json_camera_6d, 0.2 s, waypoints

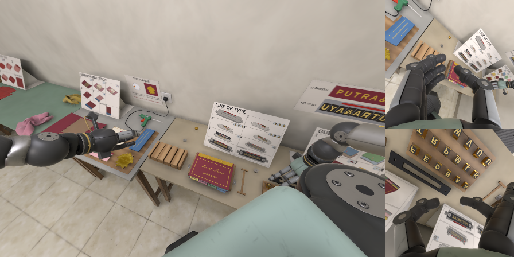R 460 231 637, -1 68 73, -95 22 -22, 36, tips 0 -28 129, 23 103 129, 0 26 131, -23 98 133. L -228 30 515, 43 -7 90, 84 -34 -43, 16, tips 0 18 144, 23 -16 147, 0 -16 147, -23 -16 146. Base. Head -26 46. Camera 755, 0 -69 -72
{"right": {"position": [0.460, 0.231, 0.637], "rotation": [0.313, 0.693, -0.649, -0.950, 0.224, -0.218], "gripper": 0.036, "thumb": [0.000, -0.028, 0.129], "index": [0.023, 0.103, 0.129], "middle": [0.000, 0.026, 0.131], "ring": [-0.023, 0.098, 0.133]}, "left": {"position": [-0.228, 0.030, 0.515], "rotation": [-0.336, -0.938, 0.089, 0.836, -0.341, -0.431], "gripper": 0.016, "thumb": [0.000, 0.018, 0.144], "index": [0.023, -0.016, 0.147], "middle": [0.000, -0.016, 0.147], "ring": [-0.023, -0.016, 0.146]}, "base": [0.000, 0.000, 0.000], "head": [-0.453, 0.807]}

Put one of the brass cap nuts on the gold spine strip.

{"right": {"position": [0.559, 0.264, 0.613], "rotation": [0.060, 0.747, -0.662, -0.996, 0.084, 0.004], "gripper": 0.037, "thumb": [0.000, -0.029, 0.129], "index": [0.023, 0.102, 0.129], "middle": [0.000, 0.027, 0.131], "ring": [-0.023, 0.102, 0.129]}, "left": {"position": [-0.229, 0.030, 0.515], "rotation": [-0.346, -0.934, 0.093, 0.831, -0.351, -0.431], "gripper": 0.017, "thumb": [0.000, 0.019, 0.144], "index": [0.023, -0.016, 0.146], "middle": [0.000, -0.017, 0.146], "ring": [-0.023, -0.016, 0.146]}, "base": [0.000, 0.001, 0.001], "head": [-0.452, 0.808]}
